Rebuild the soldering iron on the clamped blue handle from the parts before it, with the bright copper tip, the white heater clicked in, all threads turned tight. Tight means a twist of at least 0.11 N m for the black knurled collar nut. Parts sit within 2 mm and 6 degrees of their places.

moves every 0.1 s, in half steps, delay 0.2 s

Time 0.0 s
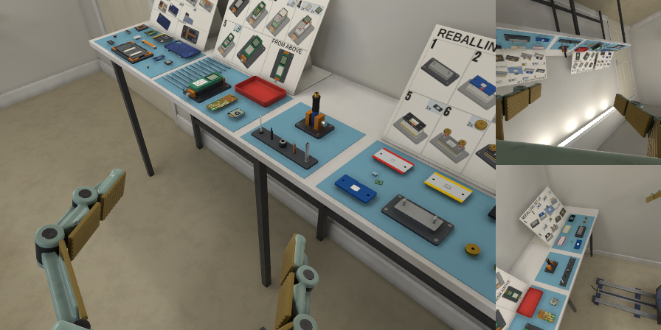C541 R484574314519511598408467521176e492449227

hold
B505500500
B517500500
B532500500
B544500500
B547500500
B542500500
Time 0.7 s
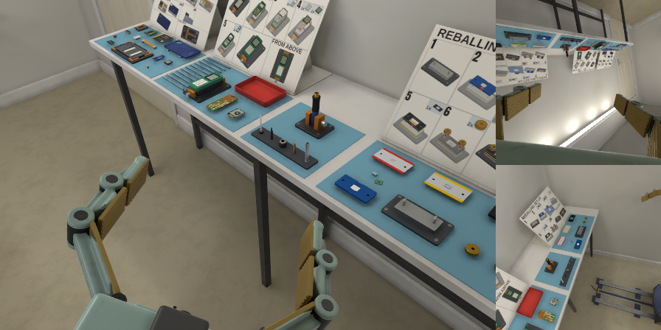C541 R491574320519511598408467522176e497449232

B529500501
B513500500
hold
hold
hold
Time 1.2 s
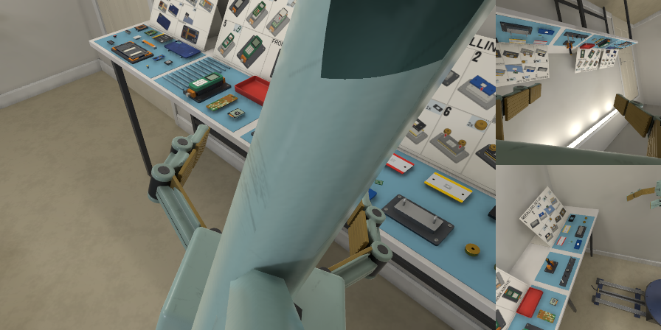C541 R503574332518511598408467521176e511448244

hold
hold
R500506509498496496460
R496518519493492492460
R491538536486486485460
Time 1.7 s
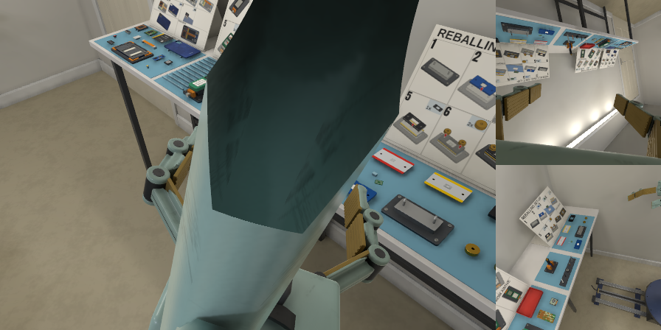C541 R503574331518511598408467521176e511449244

R487556548479478476460
R480570560473470471460
R472574565471464470460
R459572564472458472460
R446570559474454476460
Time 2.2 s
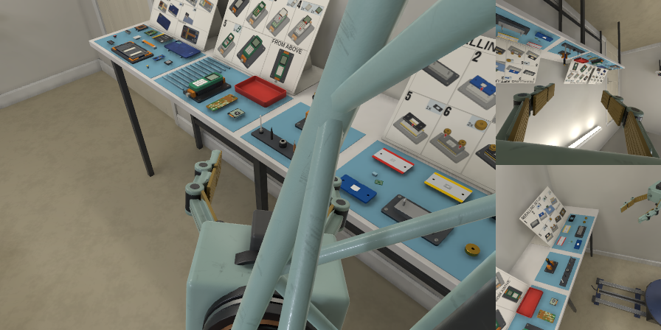C541 R499587343502524597401489505116e514450257

R431570548473450478460
R420572539472444480460
R416570526471438481460
R423572509470436483463
R437568494469438482500
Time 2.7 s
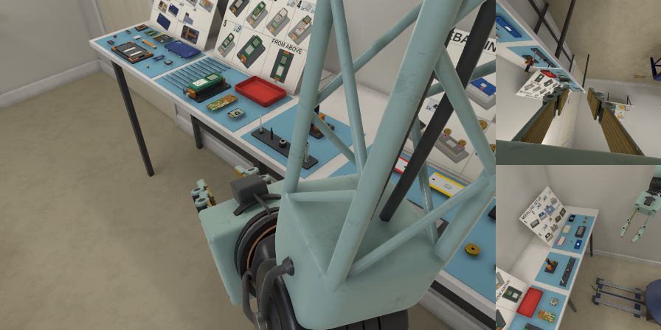C541 R481607357466547582410507458044e513450285

R451566486470442480500
R472560480471440474500
R494552478471438470500
R520530486471438465500
R542510499474440460500
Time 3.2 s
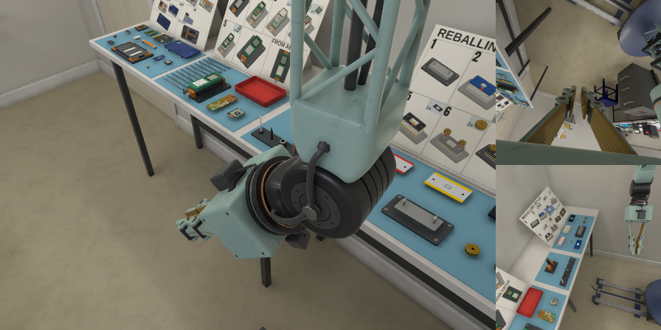C541 R468625354442571540448506415014e506448313

R561500519481444457500
R570498538487448458500
R579500564493450457500
R580500582499452458500
R567498589503460463500
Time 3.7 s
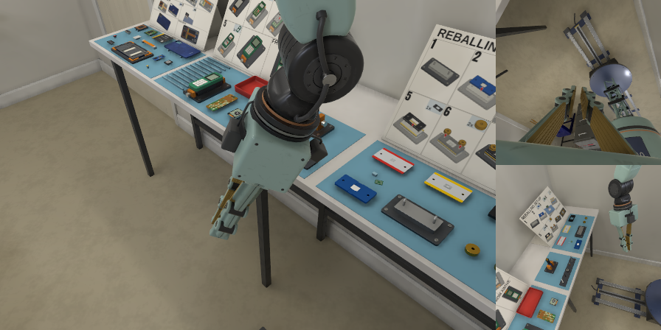C541 R483628359461592502500502400014e487438336

R552498587507466467500
R542500591510470471500
R537500597510472474500
R532500606512472475500
R524500611516470477500
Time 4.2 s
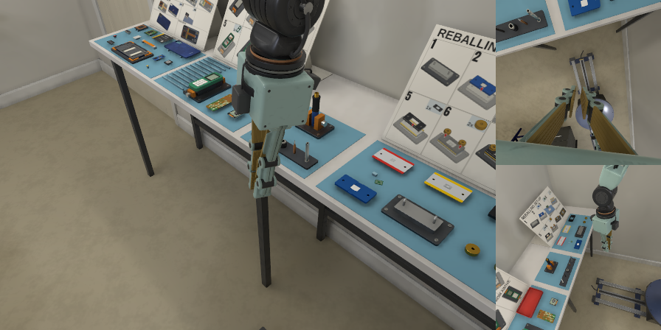C541 R498628383489599497535501406014e473436353

R517500616517470478500
R511500617517472478500
R503498615518474480500
R499500607517474482500
R493500604517476482500
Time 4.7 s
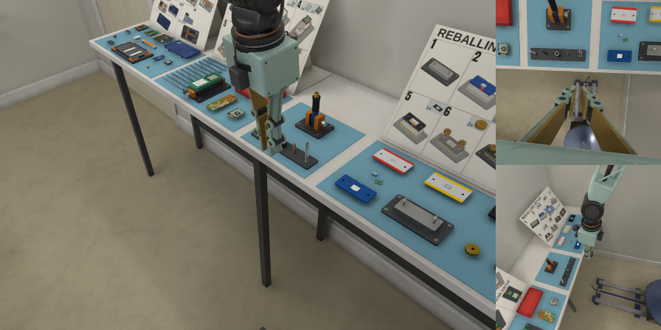C541 R503628415508599509560502420014e463438366

R486500605516476484500
R483500606518476485500
R483500603518478485500
R480502592515480486500
R477500581514482487500
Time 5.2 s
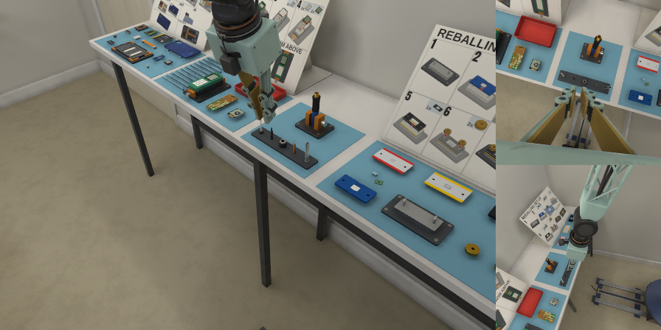C541 R501628444518595525578502437014e454442377

R482500556510488490500
R486502533507494495500
R492502514504498498500
hold
hold
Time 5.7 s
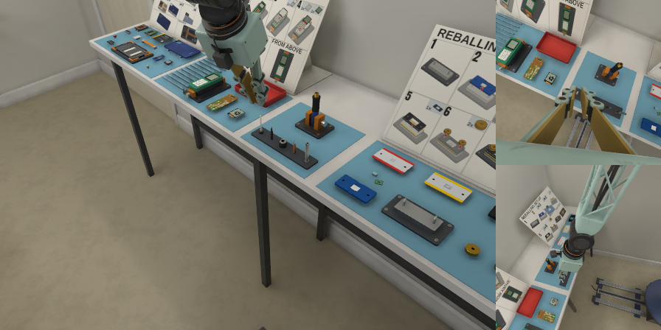C541 R496628460522591535585500447014e449446384

hold
hold
hold
hold
hold
R499500497
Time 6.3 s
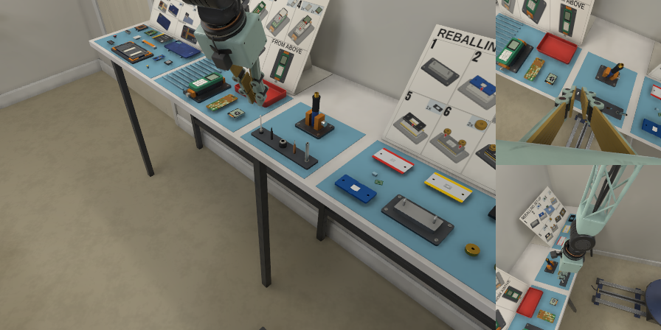C541 R496628460522591535585500447014e449446384

hold
hold
hold
R503514502
R505530503
R507548504
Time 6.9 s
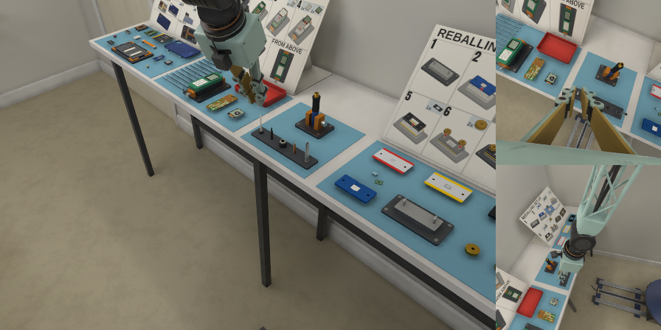C541 R496628460522591535585500447014e449446384

R507558504501500498500
R505562503
R502562504
R500548500
R500532500
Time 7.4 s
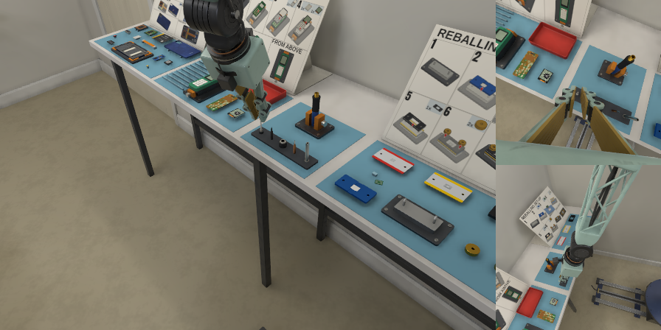C541 R498642461522591535585500447014e453457389

R501516498
R500504500
hold
R498500499500500500486
hold
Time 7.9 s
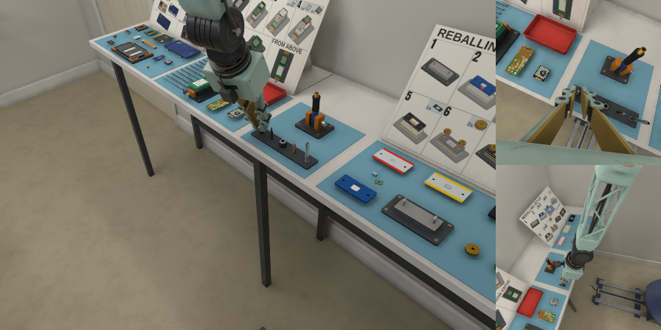C541 R498648461522591535585500447014e454463392

R500500500
hold
hold
hold
hold
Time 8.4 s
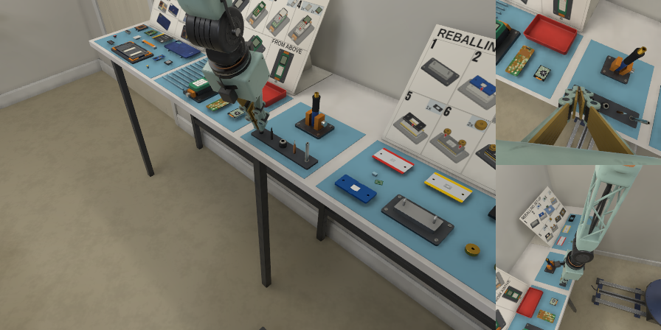C541 R498649461522591535585500447003e454463392

hold
R500484500
R502464501
R504438500
R512426500500502500500
R529424502499504502500
R550432505499506502500
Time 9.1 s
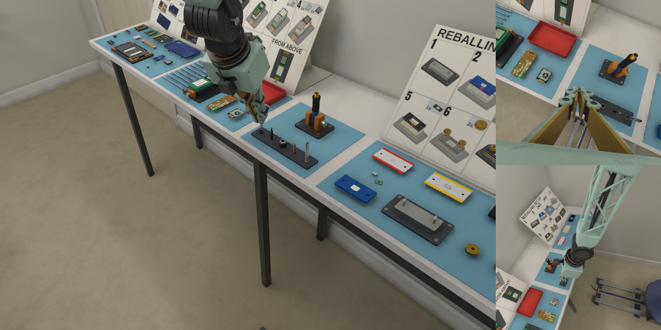C541 R498641461523591536585500447003e453457389

R573446509499506502500
R585454512501508498500
R594458510501508498500
R595460508501508498500
R587466508501508498500
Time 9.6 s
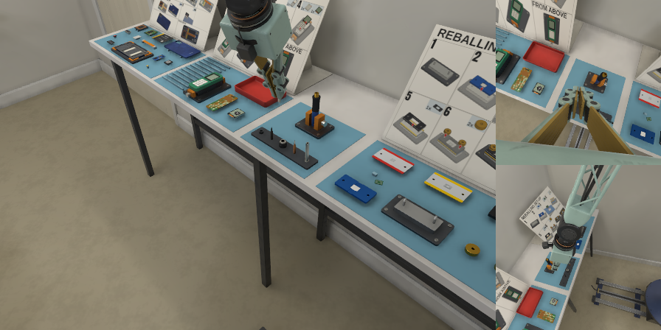C541 R513624463523591534582500443003e456448381

R571476508502508497500
R550496505
R528514504
R512526502
R503524502
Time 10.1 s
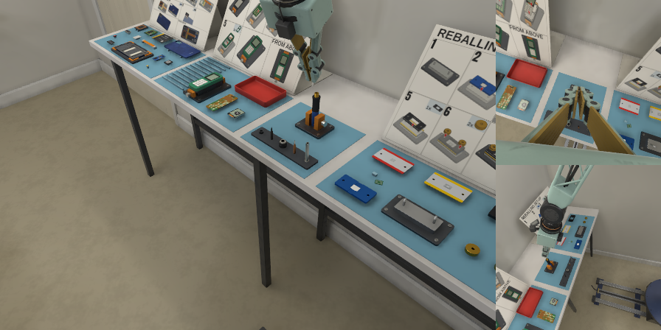C541 R533616465525591532578500438003e463451377

R502514501
hold
hold
hold
R499502502
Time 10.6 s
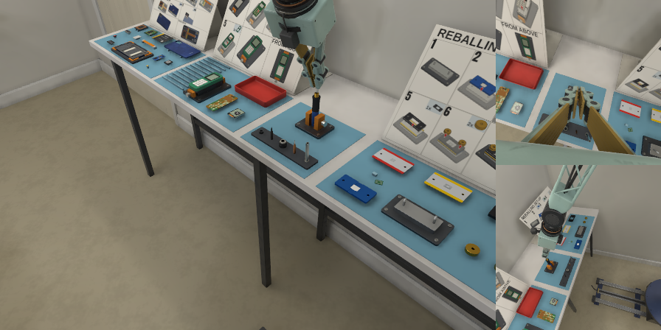C541 R535621466526591533578500438003e465454379

R499504502
R500506500
R498506499
R498506499
R500506500
hold
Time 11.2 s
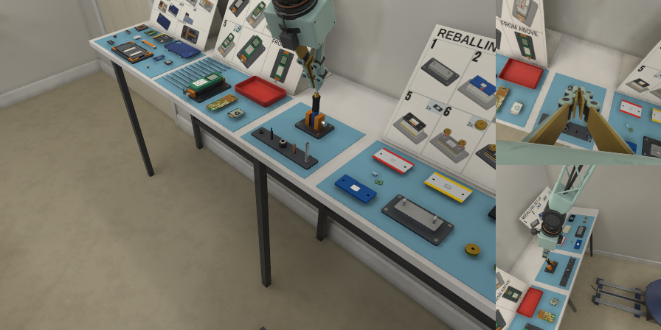C541 R535622466526591533578500438003e465455379

hold
hold
hold
R500508500
R500514500
R502516501
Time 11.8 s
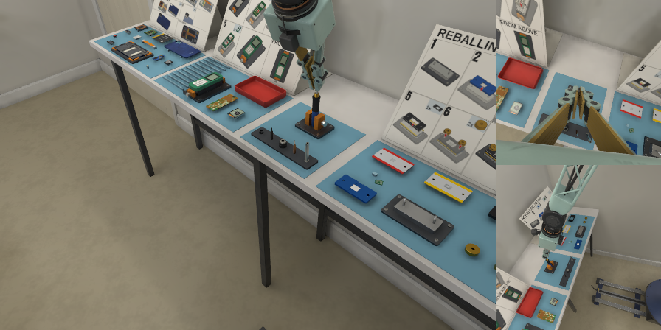C541 R535623466526591533578500438003e465455379

R500516500
R502520501
R500522500
R500520500
hold
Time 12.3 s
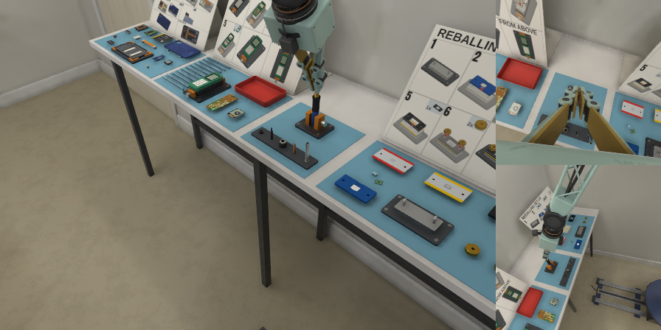C541 R535624466527591533578500438004e466457380

R500514500
hold
hold
R500506500
R498500499
R498498499
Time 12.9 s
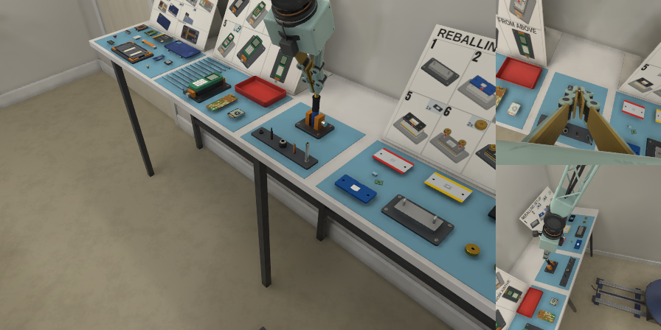C541 R535626466527591533578500438003e466457380

R499496497
hold
hold
R498498499500500500510
R498500499
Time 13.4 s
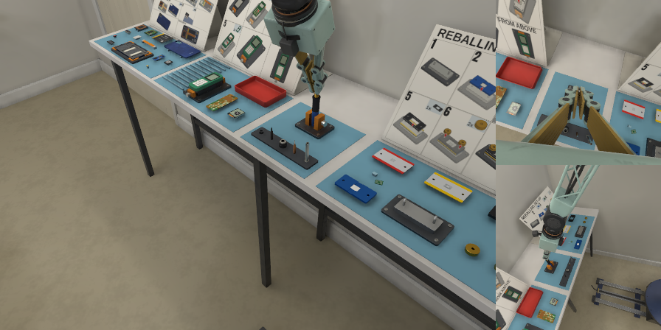C541 R535626466526591533578500438003e466457380

hold
R498500496
R488500484
R477500468499500502508
R458500444
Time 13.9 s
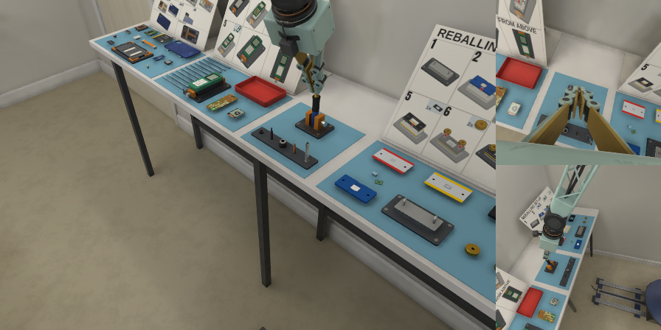C541 R535626466527590533578500438003e466457380

R449504427499502502500
R447516415
R454528411497502501500
R467542426496502502500
R476552445
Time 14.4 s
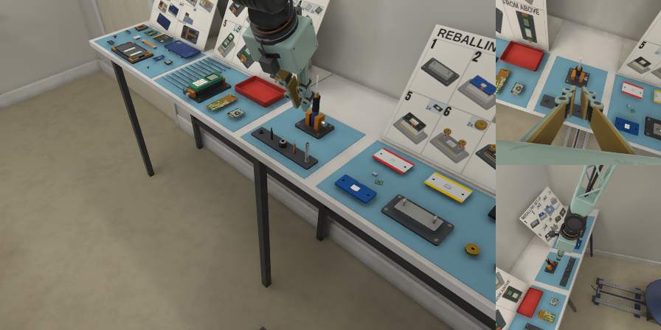C541 R523628448527590533578500437014e463449376

R487552470496502502500
R495540488
R499522497
R501508498
hold
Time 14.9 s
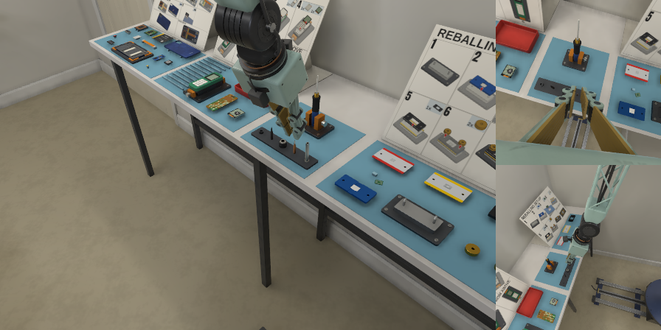C541 R518639438527591532577500436014e466453376

hold
hold
hold
R500510500
R500522500
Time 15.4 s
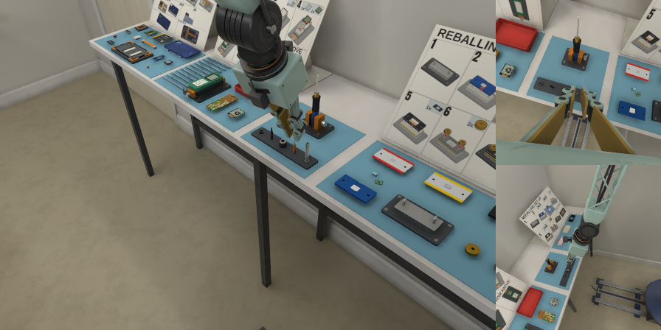C541 R518640438527591531577500436014e467454377

R500536500
R500542500
R500538500
R500526500
R498514499
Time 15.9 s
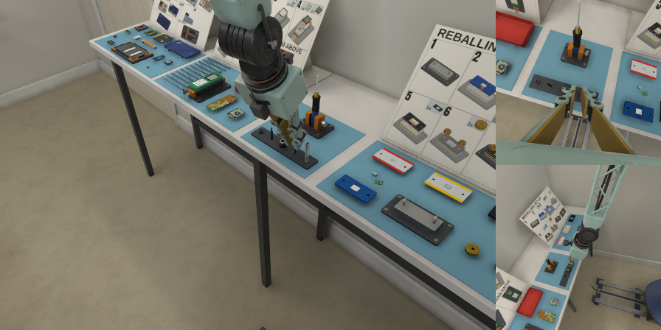C541 R518648438527591531577500436014e469459379

R500504500
hold
R500498500500500500486
R500500500
hold
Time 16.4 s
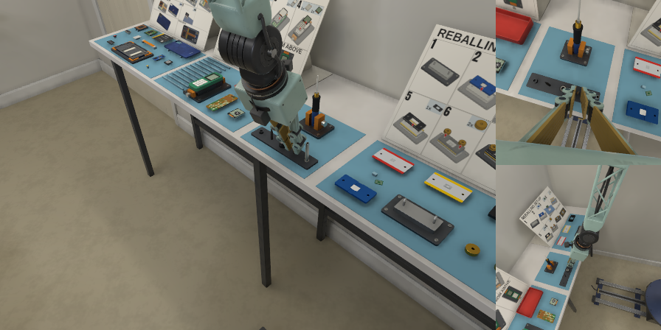C541 R518650438527591531577500436014e470462381

hold
hold
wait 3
R500486500
R500468500
R500444500
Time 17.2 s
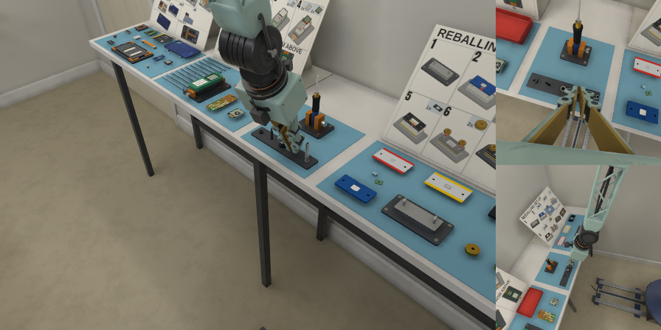C541 R518650438527591531577500436006e470462381

R502428504
R506418510
R511416520
R519418532
R525422542499498502500
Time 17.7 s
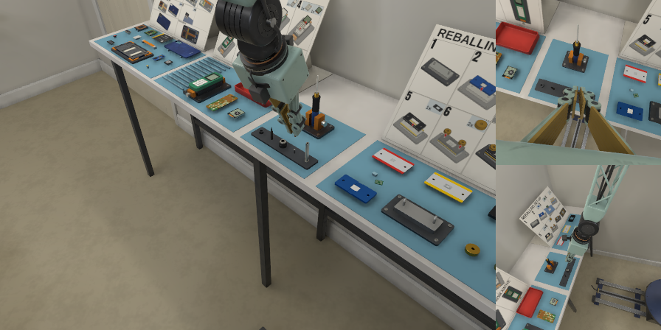C541 R519634439527591532577500436006e465450375

R531430555500498500500
R537438565
R539446568
R540450567
R535462559504498498500
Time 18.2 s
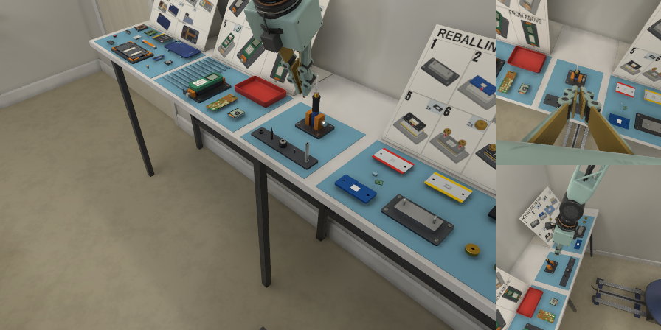C541 R526614451525592531578500437006e460441371

R526476547
R517500531
R511518518
R505524507
R502520501
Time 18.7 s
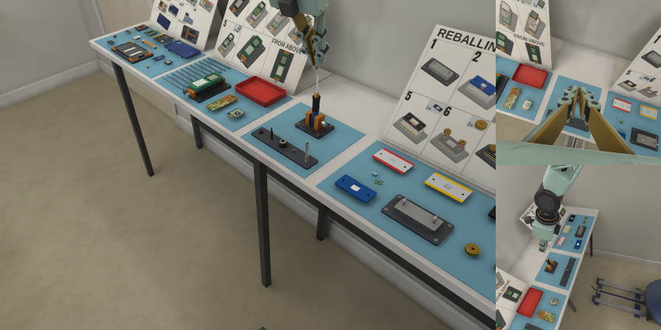C541 R534606465525592531578500437006e461445374

R500512500
hold
hold
hold
hold
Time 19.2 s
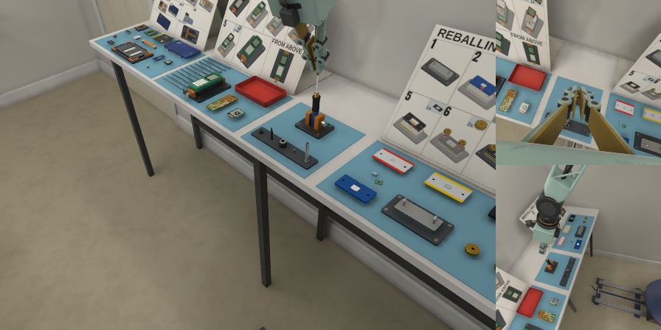C541 R535610466526591532578500437006e462448375

R500502500
R500506500
R500508500
R500506500
R500504500
R500506500
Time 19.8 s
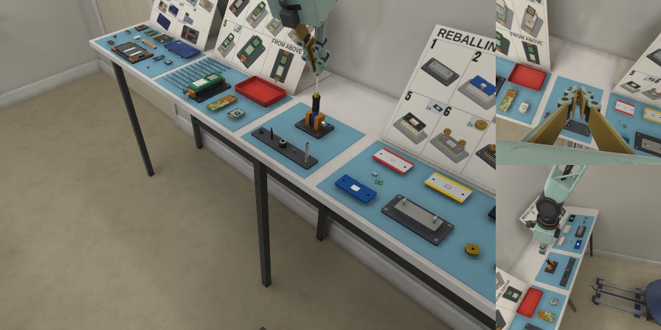C541 R535611466526591532578500437006e462448376

hold
hold
hold
hold
R500510500
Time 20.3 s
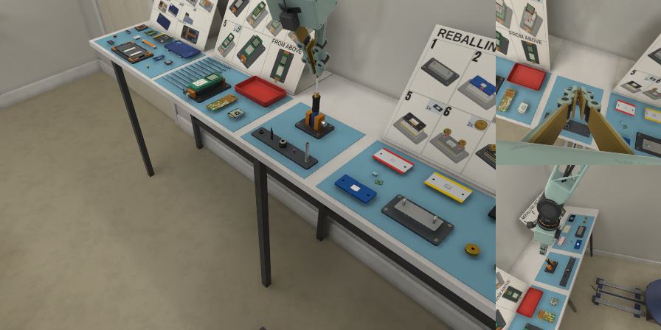C541 R535612466526591532578500437006e463449376

R500518500
R500520500
R500516500
R500512500
R500512500
hold
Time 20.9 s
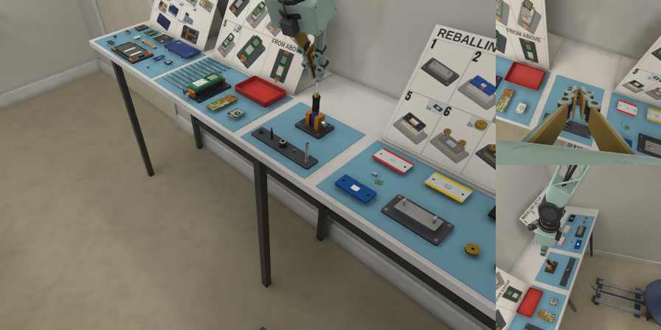C541 R535616466526591532578500437006e464451377

hold
hold
R500502500500500500510
hold
hold
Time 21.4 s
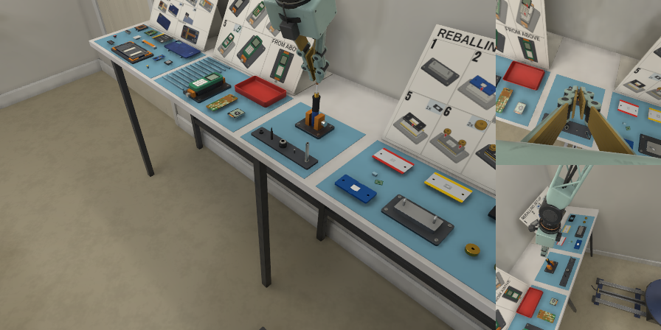C541 R535617466526591532578500437006e464452378

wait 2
R500498500
R499498497
R491498488
R480500475500500500503
R467502453
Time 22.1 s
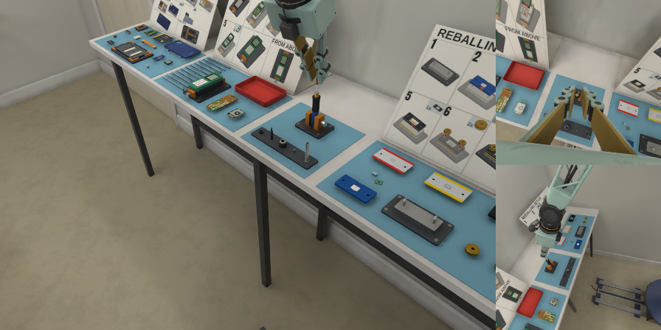C541 R535617466526591532578500437016e464452378

R463508433
R470518419499504502500
R482532411499506502500
R490540409499506502500
R493544411496506502500
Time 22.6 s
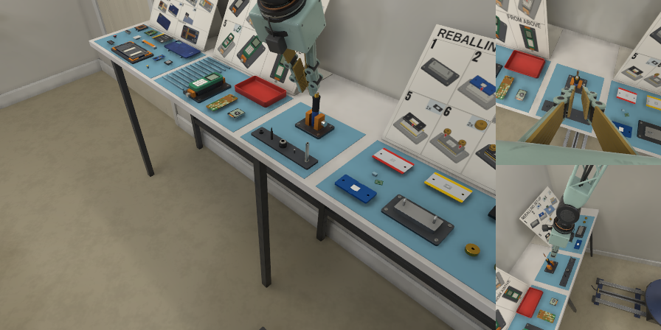C541 R527619452527591533577500436019e462445373

R495552428496506502500
R499560449
R501552470497502501500
R501538487
R500520496
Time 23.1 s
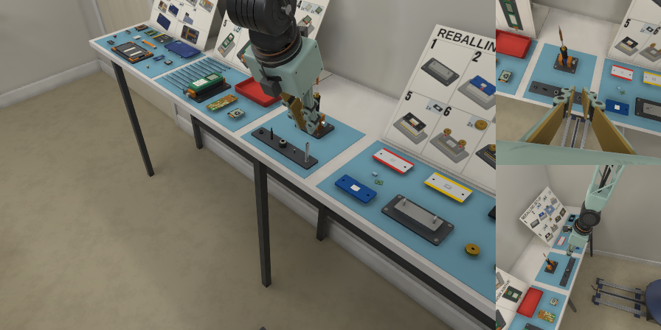C541 R525632432528591531574500433019e469447370

hold
hold
hold
R500510500
R500522500
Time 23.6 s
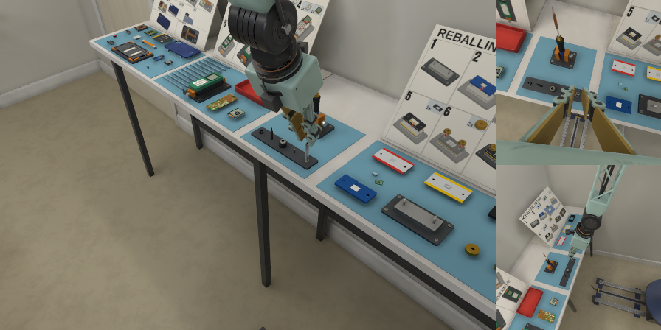C541 R525637430528591530574500433019e471451371

R500536500
R500542500
R502536501
R502526501
R500512500
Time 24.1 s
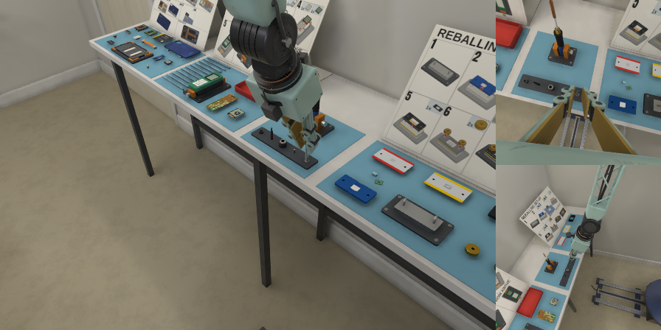C541 R525644430528591530574500432019e473457374

hold
hold
R500500500500500500481
hold
hold
